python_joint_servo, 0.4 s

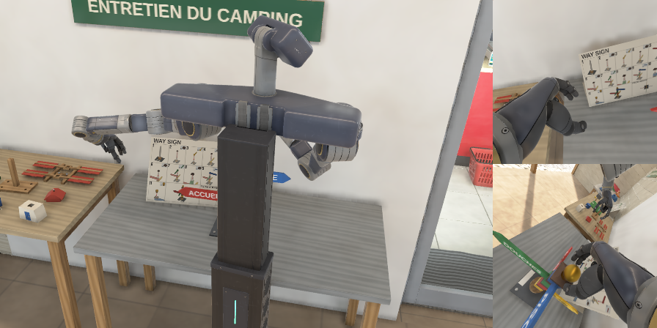R joints -25 53 -32 66 55 -87 -46, 391 217 1092, 1 0 -100, -30 96 0, 52, tips 15 14 124, 24 82 126, 7 81 125, -10 40 66, -21 39 60. L joints 60 71 81 39 -30 -96 -72, 314 684 1039, 15 -40 -91, -94 -35 0, 56, tips 15 -12 125, 24 -82 125, 6 -83 125, -10 -40 66, -21 -40 59. Torso joints 744. Base. Camera -1131 -316 1938, 84 26 -48, 31 -95 3
right.servo_j([-0.437, 0.928, -0.560, 1.153, 0.957, -1.510, -0.804])
right.gripper.move(0.052)
right.move_thumb(0.015, 0.014, 0.124)
right.move_index(0.024, 0.082, 0.126)
right.move_middle(0.007, 0.081, 0.125)
right.move_ring(-0.010, 0.040, 0.066)
right.move_little(-0.021, 0.039, 0.060)
left.servo_j([1.052, 1.239, 1.416, 0.685, -0.519, -1.671, -1.256])
left.gripper.move(0.056)
left.move_thumb(0.015, -0.012, 0.125)
left.move_index(0.024, -0.082, 0.125)
left.move_middle(0.006, -0.083, 0.125)
left.move_ring(-0.010, -0.040, 0.066)
left.move_little(-0.021, -0.040, 0.059)
torso.move(0.744)
base.move(0.000, 0.000, 0.000)

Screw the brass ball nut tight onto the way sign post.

right.servo_j([-0.437, 0.925, -0.560, 1.157, 0.954, -1.510, -0.798])
right.gripper.move(0.046)
right.move_thumb(0.015, 0.018, 0.124)
right.move_index(0.023, 0.078, 0.126)
right.move_middle(0.007, 0.076, 0.126)
left.move_index(0.024, -0.083, 0.125)
left.move_middle(0.006, -0.082, 0.125)
left.move_little(-0.021, -0.039, 0.059)
